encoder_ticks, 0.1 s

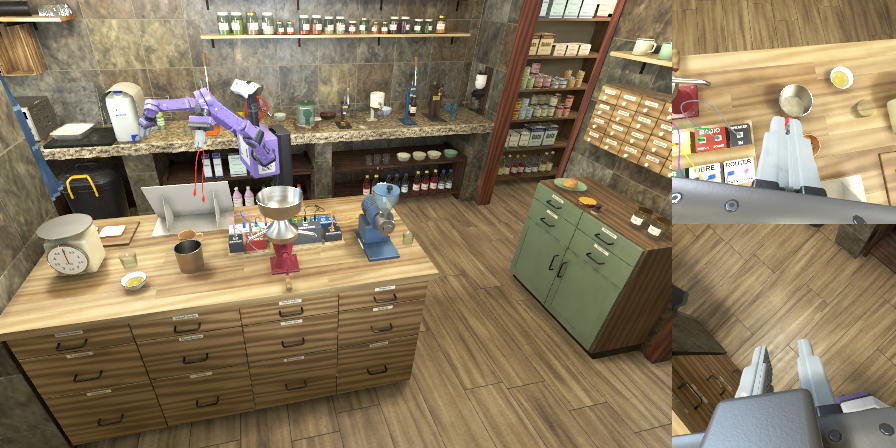R joints 135 9 45 50 78 108 -140, 666 -229 353, 34 -42 -84, -77 -64 1, 27. L joints 156 44 53 38 36 129 -15, 473 624 537, 32 50 -80, 84 -54 0, 2. Torso joints 761. Base. Camera 685 2288 1128, -40 -75 -53, -89 46 1
3579,2152,2563,2621,2930,3273,460,27,3818,2548,2649,2485,2454,3511,1877,2,761,0,0,2048

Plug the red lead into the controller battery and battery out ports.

3578,2149,2563,2618,2930,3274,460,27,3820,2549,2648,2484,2454,3510,1875,0,762,0,0,2088
